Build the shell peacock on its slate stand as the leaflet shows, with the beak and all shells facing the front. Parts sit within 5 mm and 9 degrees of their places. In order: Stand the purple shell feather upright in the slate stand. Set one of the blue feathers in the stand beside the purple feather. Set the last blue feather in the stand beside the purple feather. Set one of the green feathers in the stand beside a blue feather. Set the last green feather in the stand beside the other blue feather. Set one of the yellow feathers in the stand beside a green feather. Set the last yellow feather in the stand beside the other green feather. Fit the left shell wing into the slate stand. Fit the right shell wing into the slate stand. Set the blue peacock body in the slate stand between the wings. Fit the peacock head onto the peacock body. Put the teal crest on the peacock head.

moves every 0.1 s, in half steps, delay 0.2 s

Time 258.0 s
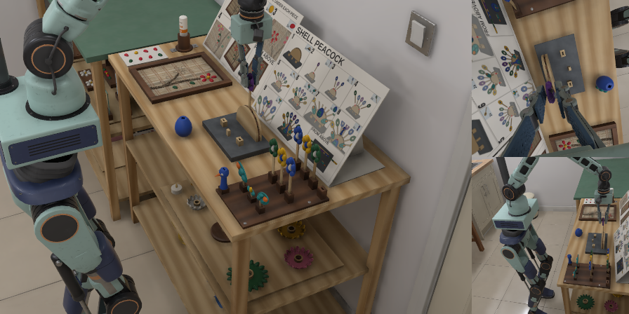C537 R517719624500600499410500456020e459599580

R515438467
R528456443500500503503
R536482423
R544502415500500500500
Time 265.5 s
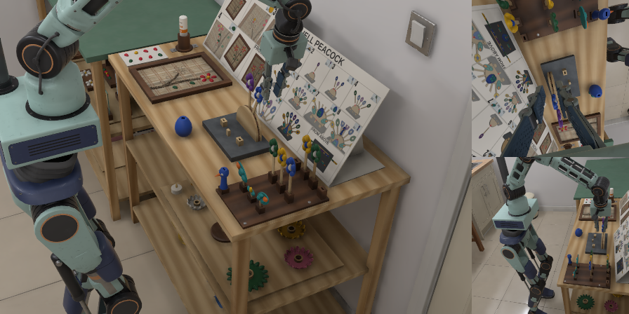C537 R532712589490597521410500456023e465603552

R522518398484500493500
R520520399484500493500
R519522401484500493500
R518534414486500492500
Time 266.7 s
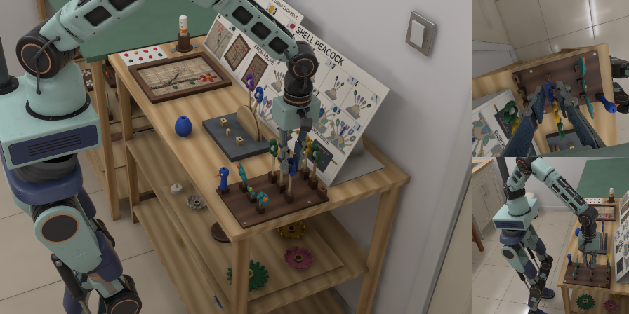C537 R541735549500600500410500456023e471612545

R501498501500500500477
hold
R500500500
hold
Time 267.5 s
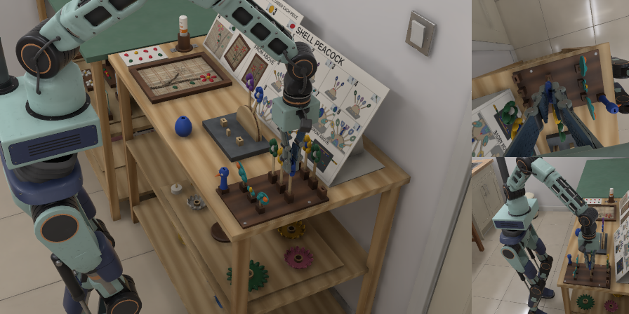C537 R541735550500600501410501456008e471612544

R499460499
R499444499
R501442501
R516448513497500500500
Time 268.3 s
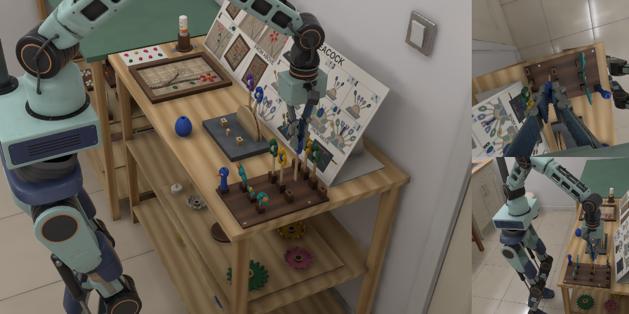C537 R546719556501600498410500456008e468607550

R460482589491500494500
R446484584493500496500
R440486581494500497500
R439486580494500497500
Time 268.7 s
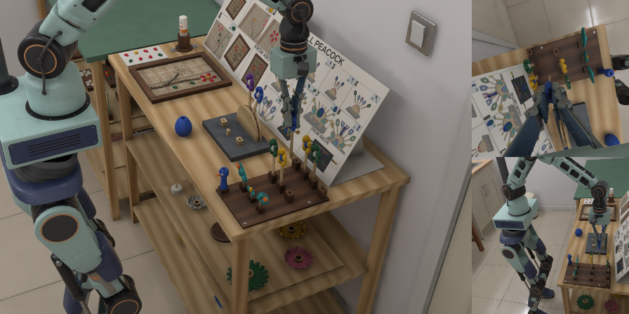C537 R538715575505599491410500456008e462600562

R439486577491500497500
R437488581491500497500
R439488580493500499500
R441488583494500497500
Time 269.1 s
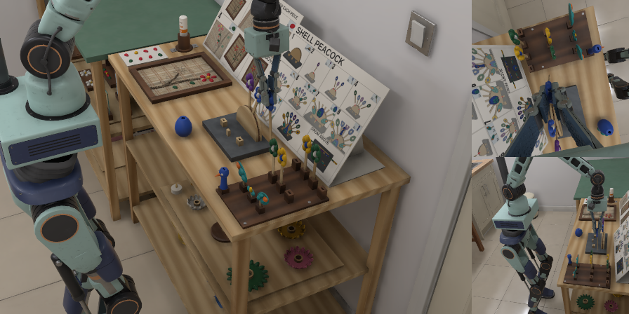C537 R525712593508598485410500456008e453593572

R446490584494500497500
R450490588491500497500
R454492592491500497500
R458494591491500497500
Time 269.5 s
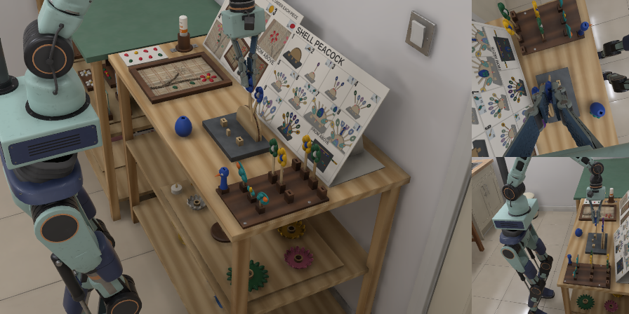C537 R512710612511597479410500456008e448591582

R461494591494500497500
R473496594493500496500
R490498588493500496500
R515502562494500497500
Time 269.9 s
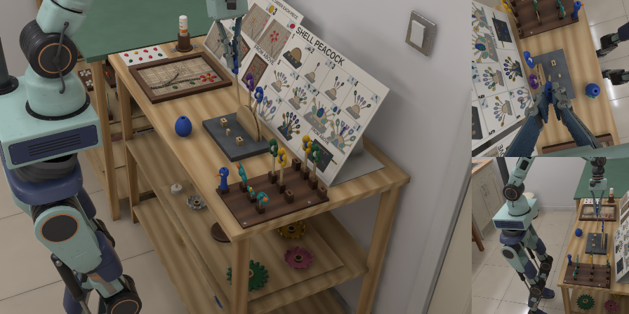C537 R504708632513595473410500456008e447595594

R536506532496500499500
R528506511499500499500
R510506501
hold
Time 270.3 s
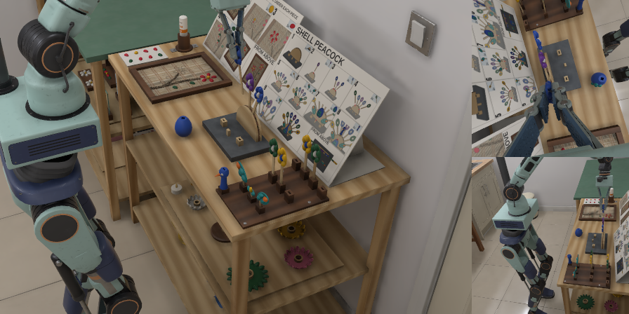C537 R509709641514594469410499456008e451602601

R500500500
hold
R500500500
R499502499
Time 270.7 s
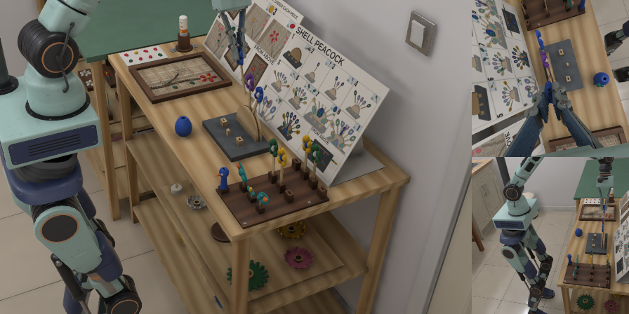C537 R509710641515594469410500456008e451601601

R500514494
R503526491497500500500
R504530490
R504524493
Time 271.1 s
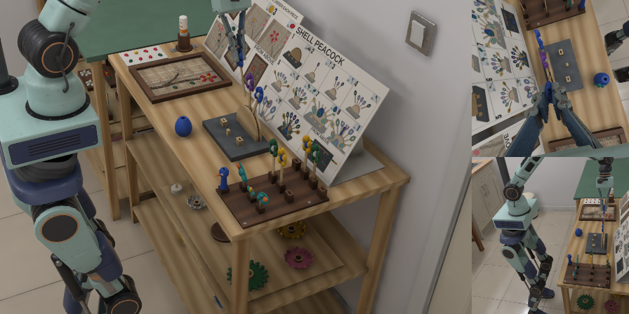C537 R509713640515594469410499456008e452602602

R503516494
R503512494
R503514494
R503516494
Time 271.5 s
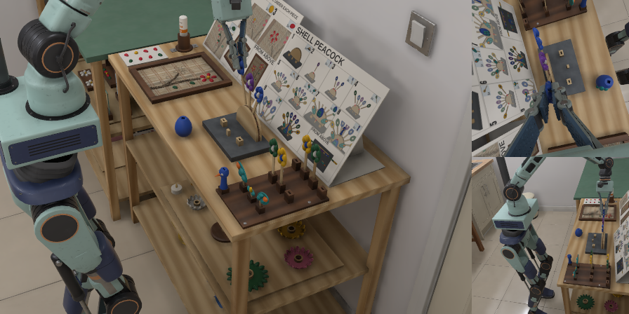C537 R510717639515594468410499456008e453604602

R501520493
R503524491
R503520494
R501512496
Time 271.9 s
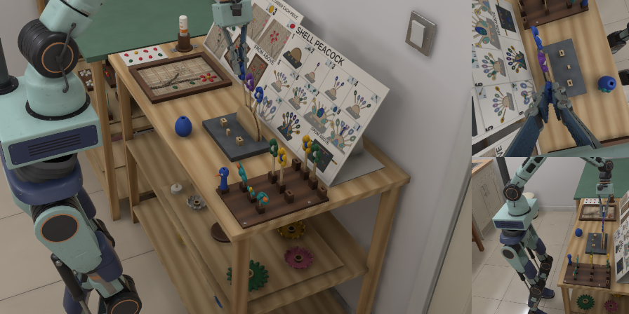C537 R510721637515594469410500456008e455605603

R501506499
hold
R500500500
hold
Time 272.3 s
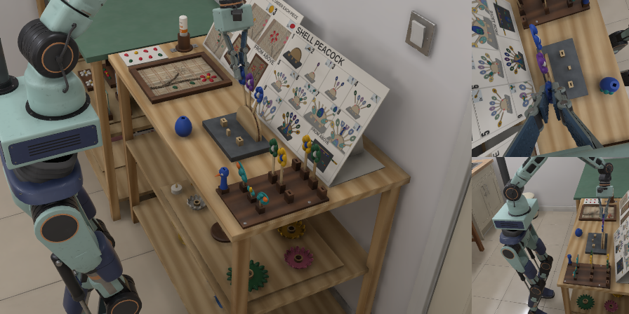C537 R511723637515594468410499456008e455606603

R500500500500500500512
R500500500
hold
hold
R499494501
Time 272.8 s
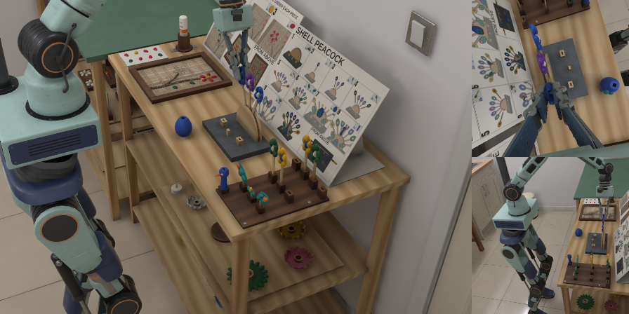C537 R511723637515594468410499456020e455606603

R494472509
R493448513
R501436499504500501500
R512440470506500503503
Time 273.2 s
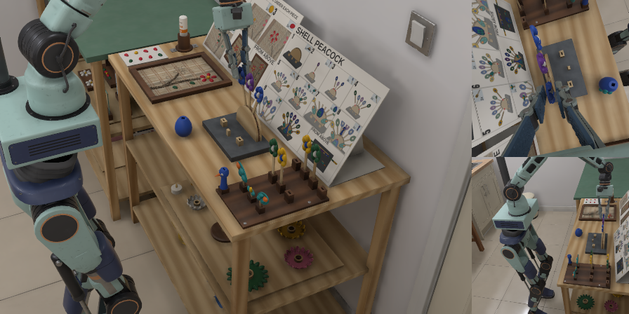C537 R510719638515594468410499456020e453603602

R528454438507500504503
R537472419511500506500
R540486411511500506500
R539490406510500507500
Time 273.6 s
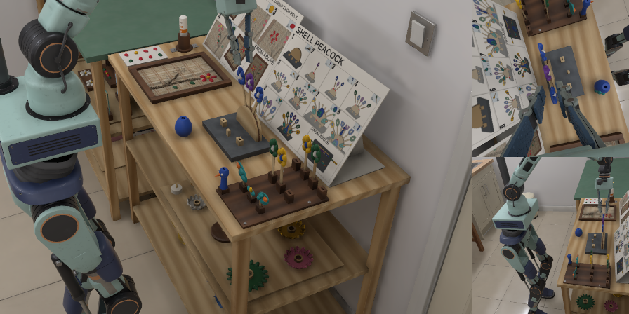C537 R514707629513595473410500456023e451596591

R534498408510500507500
R534506405511500506500
R527516406511500506500e512498439
R522526406511500506500
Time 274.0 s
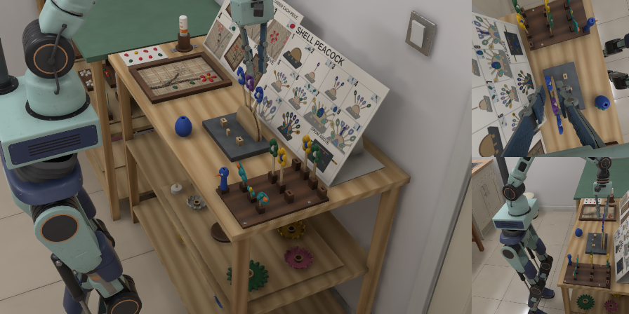C537 R522706609508598482410499456023e452593578

R520532408511500506500
R519536409510500504500
R519538409510500504500
R516542412511500506500
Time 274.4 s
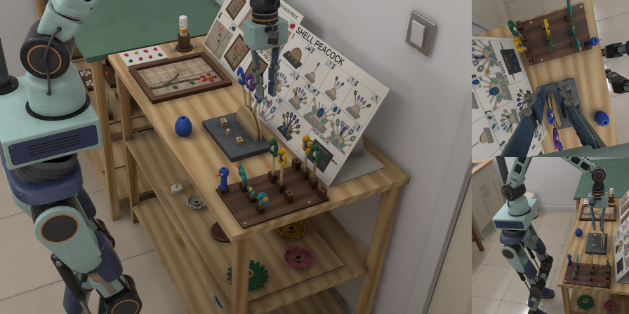C537 R527712588504600491410500456023e456595565

R516550426510500504500
R514562446507500504500
R507570473
R501570490
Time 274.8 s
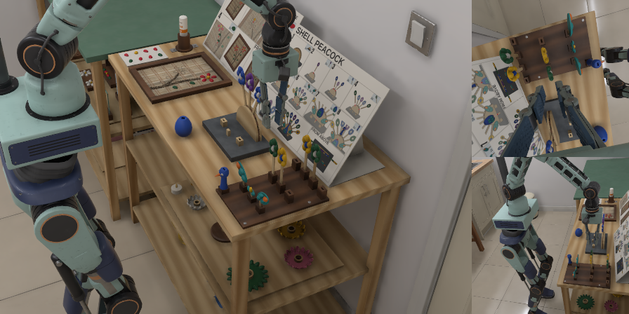C537 R531722571501600499410500456023e463601554

R500548500
R500528500
R500510500
hold
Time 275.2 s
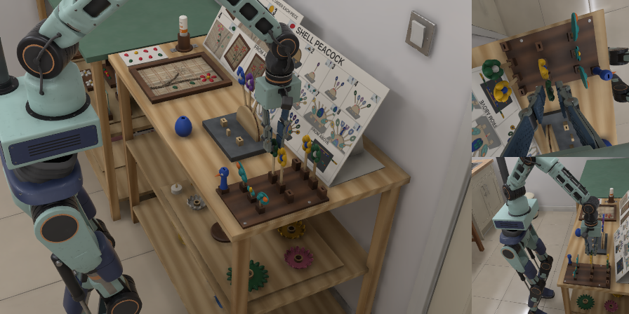C537 R532735569500600500410500456023e468606554

hold
hold
R500500500500500500477
hold
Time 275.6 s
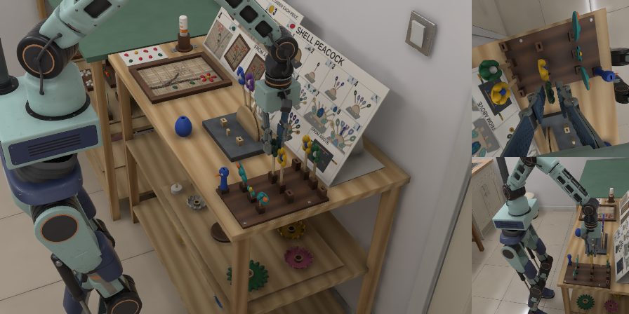C537 R531735569500600500410500456023e468606554

hold
hold
hold
hold
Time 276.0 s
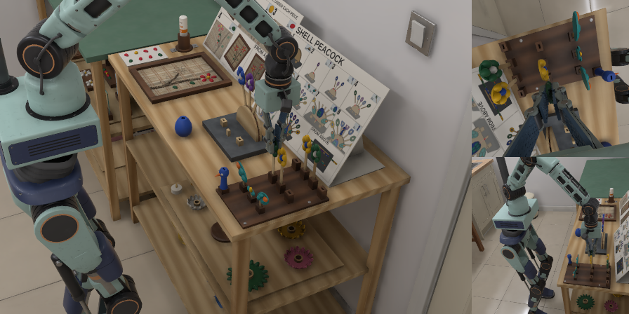C537 R532736569500600500410500456008e468606554

R499496499
R499480499
R499462499
R497446500
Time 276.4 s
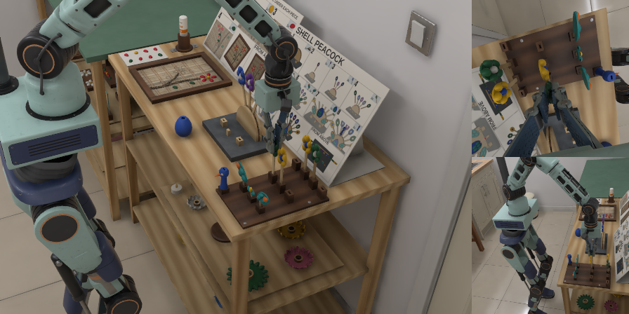C537 R532734569500600500410500456008e467605554

R499440501501500501500
R500450511509500506500
R502466524516500510500
R505484532523500514500
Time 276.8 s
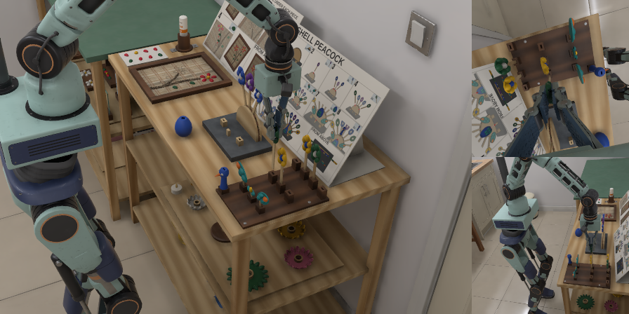C537 R531722570499600503410501456008e462600553

R505494541530500515500
R503498542533500515500
R503496542533500515500
R503496545534500517500
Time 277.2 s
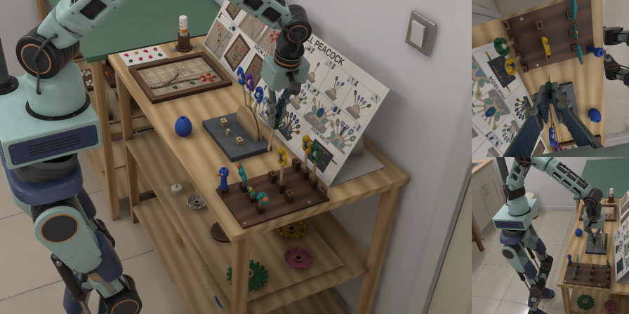C537 R532719578488597523410500456008e466606546

R502496544534500517500
R500498542533502515500
R499500541531502514500
R496504533527500512500
